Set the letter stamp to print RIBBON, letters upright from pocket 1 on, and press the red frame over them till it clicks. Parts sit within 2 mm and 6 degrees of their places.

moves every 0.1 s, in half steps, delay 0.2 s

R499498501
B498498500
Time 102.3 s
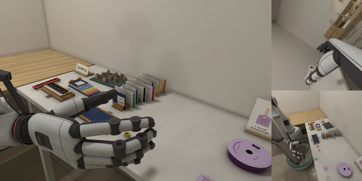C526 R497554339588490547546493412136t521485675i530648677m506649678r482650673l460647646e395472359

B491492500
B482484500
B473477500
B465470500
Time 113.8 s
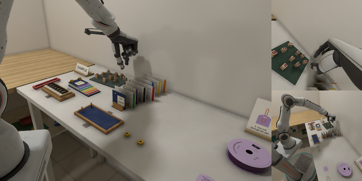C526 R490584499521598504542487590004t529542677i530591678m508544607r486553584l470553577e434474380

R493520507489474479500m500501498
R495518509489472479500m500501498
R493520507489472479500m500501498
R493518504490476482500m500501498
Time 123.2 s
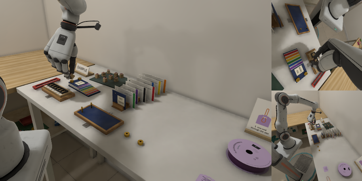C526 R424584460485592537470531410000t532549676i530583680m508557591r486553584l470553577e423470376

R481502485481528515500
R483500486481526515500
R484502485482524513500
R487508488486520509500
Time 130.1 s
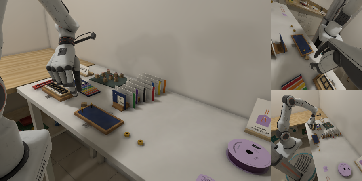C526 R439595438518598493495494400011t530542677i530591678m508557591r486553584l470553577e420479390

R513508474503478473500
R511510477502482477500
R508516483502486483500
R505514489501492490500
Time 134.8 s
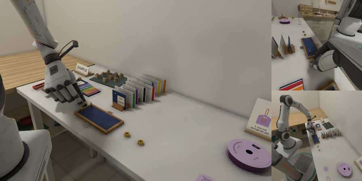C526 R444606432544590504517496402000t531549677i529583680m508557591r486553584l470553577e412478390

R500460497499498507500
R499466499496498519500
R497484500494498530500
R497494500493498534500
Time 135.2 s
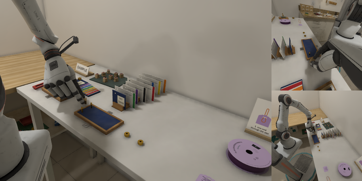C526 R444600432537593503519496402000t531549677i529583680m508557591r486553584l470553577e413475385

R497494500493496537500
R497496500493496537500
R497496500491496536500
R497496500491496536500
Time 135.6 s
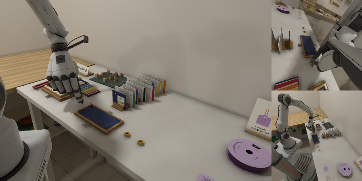C526 R441599432511599499522496403000t531549677i529583680m508557591r486553584l470553577e418474383

R497498500491496536500
R497498500491496536500
R497498500491496536500
R497498500490496534500
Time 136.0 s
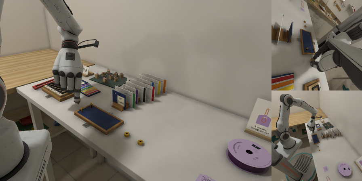C526 R439599432484598492526496404000t531549677i529583680m508557591r486553584l470553577e423476386

R496500502490496534500
R496502502491496536500
R496502499491496536500
R494500500488496536500
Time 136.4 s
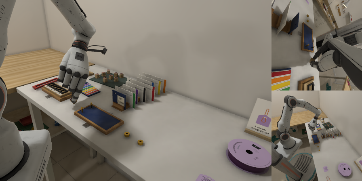C526 R437598432459590484530496405000t531549677i529583680m508557591r486553584l470553577e429480391

R493502502488496536500
R494504500488498536500
R494502500490498534500
R494502500490496531500
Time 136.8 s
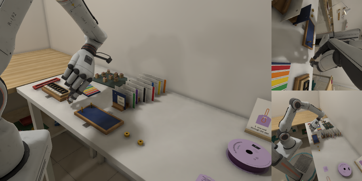C526 R435598432440576476534497406000t531549677i529583680m508557591r486553584l470553577e434486396

R493506499491496530500
R494518497494498521500
R497526497496498510500
R499524499
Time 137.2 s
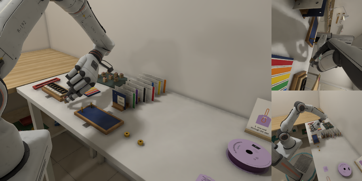C526 R433598433425559469536498407000t531549677i529583680m508557591r486553584l470553577e439495403

R499516499500500500500
R500508497
hold
hold
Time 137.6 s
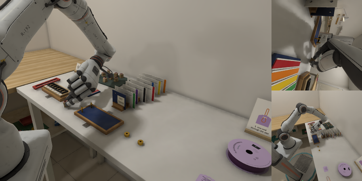C526 R432603432424556468537497407000t531549677i529583680m508557591r486553584l470553577e440499406

hold
hold
hold
R497498497
hold
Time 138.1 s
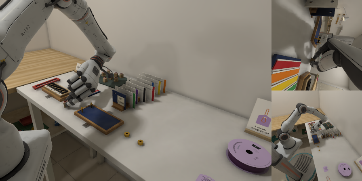C526 R432603432424556468537497407000t531550677i529583680m508557591r486553584l470553577e440499406

hold
hold
Rt503493499i500504500
Rt506495499
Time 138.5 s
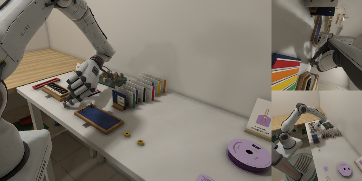C526 R432603432424556468537497407000t531550677i529583680m508557591r486553584l470553577e440499406

Rt507494499
Rt500493500i500504500
Rt495495501i500504500
Rt493498501
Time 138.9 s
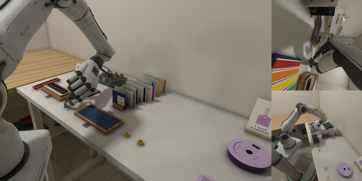C526 R432603432424556468537497407009t537542676i529587680m508557591r486553584l470553577e440499406

Rt495500501i501504500
Ri501504500
hold
Ri500502500
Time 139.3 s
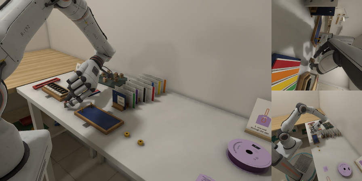C526 R432603432424556468537497407013t530540677i530591680m508557591r486553584l470553577e440499406

hold
Ri500500499
R499494499
R499478499503500497500i500499499
R497462497504500490500i500498499
R494466497508500480500
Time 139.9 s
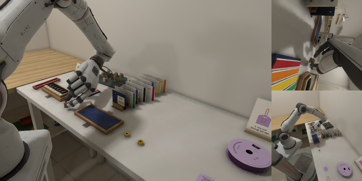C526 R432602432424556468537497407014t530540677i530593679m508557591r486553584l470553577e439498405

R491482497510498471500
R489490498512498467500
R489490498512500464500
R487488496513500463500
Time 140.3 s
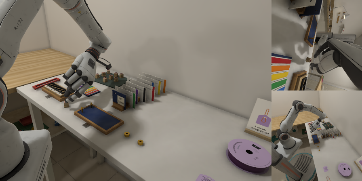C526 R431597432434570472537497407013t530540677i530592678m508557591r486553584l470553577e433488399

R487490496513498466500
R489492498513498466500
R489492498512500464500
R487492496513500466500
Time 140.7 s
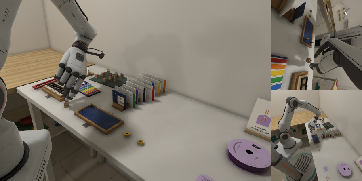C526 R430597433456587479537497407014t530540677i530592678m508557591r486553584l470553577e425480391

R487494496512498467500
R490498496509498476500
R494504497507500484500
R499504499503500491500
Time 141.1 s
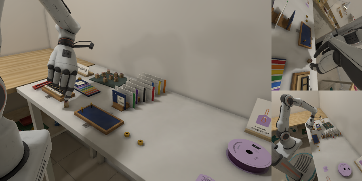C526 R429596433479597488536496407014t530540677i530592678m508557591r486553584l470553577e419475385

R500502497501500496500
hold
hold
hold
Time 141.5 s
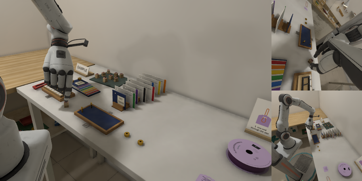C526 R428597433486598490536496407014t530540677i530592678m508557591r486553584l470553577e418474385

R500502497500510500500
R503506494500518500500
R504512493499518501500
R503518494499516501500
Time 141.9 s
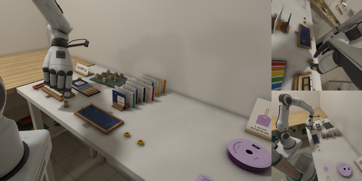C526 R428598432485598491530496405014t530540677i530592678m508557591r486553584l470553577e419475385

R503522497
R501520499
R500510497
hold
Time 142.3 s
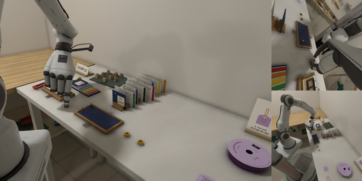C526 R429603432484598491523495403014t530540677i530592678m508557591r486553584l470553577e420477388

hold
hold
Rt499508500i500496500
Ri501496500
Rt500508500
